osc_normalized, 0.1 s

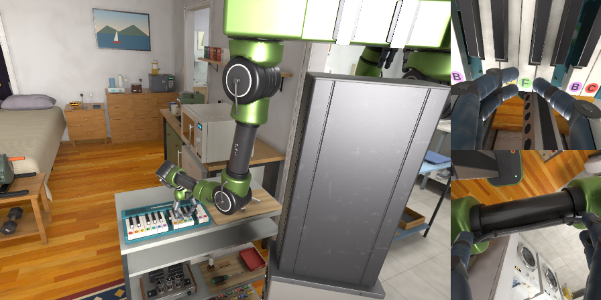R 275 -198 1612, 0 0 -100, 100 0 0, 126, tips 0 -75 146, 12 74 147, -12 74 147. L 304 471 915, -7 -4 -100, 55 -83 -1, 16, tips 0 17 145, 12 -17 146, -12 -16 146. Base. Camera -619 191 1641, 92 12 -38, 15 -99 6

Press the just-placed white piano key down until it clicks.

[0.000, 0.000, 0.000, 0.000, 0.000, 0.000, -1.00, 0.000, 0.000, 0.000, 0.000, 0.000, 0.000, 0.000, 0.000, 0.000, -0.002, -0.004, 0.002, -0.004, -0.003, 0.000, 0.86, 0.000, -0.007, 0.000, 0.000, 0.006, 0.000, 0.000, 0.010, 0.000, 0.000, 0.000, 0.000]
